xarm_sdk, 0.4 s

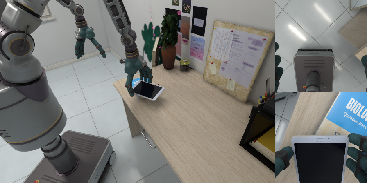R 423 -576 96, 6 -2 -100, 95 -30 6, 134, tips 0 -85 232, 37 77 234, 0 78 234, -37 78 235. L 646 -90 215, 0 0 -100, 0 -100 0, 202, tips 0 120 232, 37 -117 234, 0 -117 234, -37 -117 234. Camera -424 -939 747, 73 33 -60, 31 -94 -13
right.set_servo_cartesian([422.6, -576.0, 96.1, 176.3, 0.3, 72.3])
right.set_gripper_position(564)
right.move_thumb(0.0, -84.5, 232.0)
right.move_index(36.8, 77.1, 234.3)
right.move_middle(0.0, 77.7, 234.4)
right.move_ring(-36.8, 77.8, 234.6)
left.set_servo_cartesian([646.4, -89.6, 215.1, -179.9, 0.1, 0.0])
left.set_gripper_position(850)
left.move_thumb(0.0, 119.6, 231.8)
left.move_index(36.8, -116.9, 234.5)
left.move_middle(0.0, -116.9, 234.5)
left.move_ring(-36.8, -116.9, 234.5)

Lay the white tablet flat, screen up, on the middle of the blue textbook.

right.set_servo_cartesian([514.5, -525.2, 87.9, 175.4, 0.4, 58.2])
right.set_gripper_position(500)
right.move_thumb(0.0, -61.4, 232.0)
right.move_index(36.9, 65.1, 234.4)
right.move_middle(0.0, 63.7, 234.4)
right.move_ring(-36.9, 63.9, 234.5)
left.set_servo_cartesian([646.4, -89.3, 214.9, -180.0, 0.1, 0.0])
